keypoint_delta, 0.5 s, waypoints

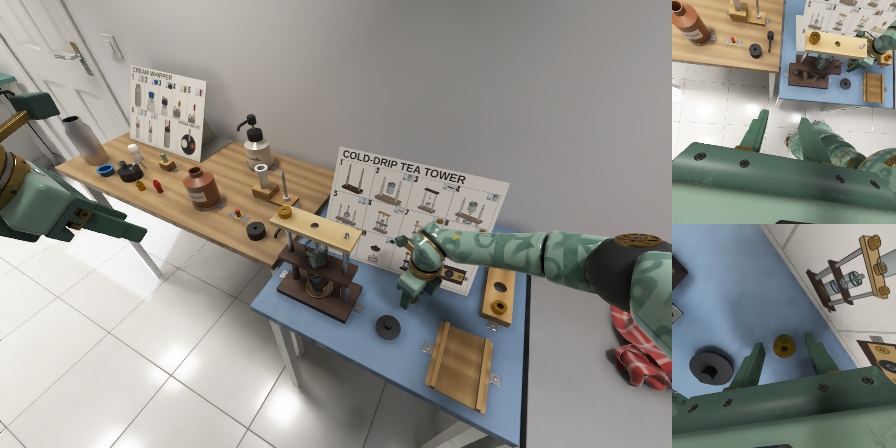R 197 651 377, 0 100 0, 75 0 66, 56. L -287 275 268, 29 87 40, 82 -1 -57, 42. Base. Head -4 45. Camera 663, 0 71 70, 100 0 0

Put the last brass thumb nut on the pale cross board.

R500500500542500536459500463 L500500500 B500500500 E501500
